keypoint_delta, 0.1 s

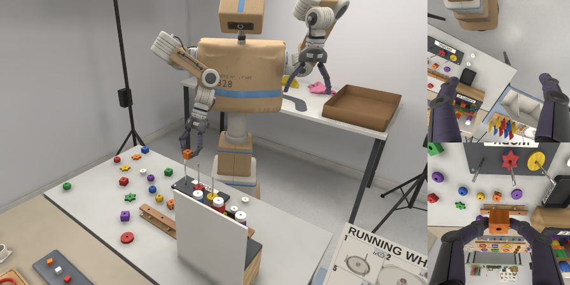R -94 613 997, -27 90 -35, 79 0 -61, 24, tips 0 -21 145, 0 20 146. L 338 346 1003, 0 100 -3, 99 0 -11, 126, tips 0 75 146, 0 -74 147. Base. Camera 1630, 1 49 87, 100 -1 0

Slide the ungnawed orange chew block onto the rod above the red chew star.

R535513511516501490492501509t500513495i500480492 L501500500500500500500500500 B500500500
